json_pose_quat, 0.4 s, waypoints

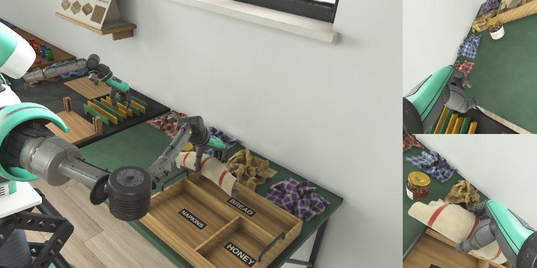R 550 -361 156, 0 0 -100, 100 -1 0, 78, tips 16 -3 125, 21 99 126, 4 82 126, -13 85 121, -27 90 109. L 577 180 151, 0 0 -100, -71 70 0, 15, tips 16 -26 125, 15 -68 125, 6 -44 74, -10 -40 66, -22 -39 60. Base. Camera -212 -1034 888, 62 58 -52, 70 -71 5
{"right": {"position": [0.550, -0.361, 0.156], "rotation": [0.001, 0.709, 0.705, -0.002], "gripper": 0.078, "thumb": [0.016, -0.003, 0.125], "index": [0.021, 0.099, 0.126], "middle": [0.004, 0.082, 0.126], "ring": [-0.013, 0.085, 0.121], "little": [-0.027, 0.090, 0.109]}, "left": {"position": [0.577, 0.180, 0.151], "rotation": [0.000, 0.385, -0.923, 0.000], "gripper": 0.015, "thumb": [0.016, -0.026, 0.125], "index": [0.015, -0.068, 0.125], "middle": [0.006, -0.044, 0.074], "ring": [-0.010, -0.040, 0.066], "little": [-0.022, -0.039, 0.060]}, "base": [0.000, 0.000, 0.000]}

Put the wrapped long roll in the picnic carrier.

{"right": {"position": [0.571, -0.425, 0.146], "rotation": [0.003, 0.710, 0.704, 0.004], "gripper": 0.064, "thumb": [0.015, 0.005, 0.126], "middle": [0.004, 0.075, 0.125]}, "left": {"thumb": [0.015, -0.025, 0.125], "middle": [0.006, -0.044, 0.073], "little": [-0.021, -0.039, 0.059]}}
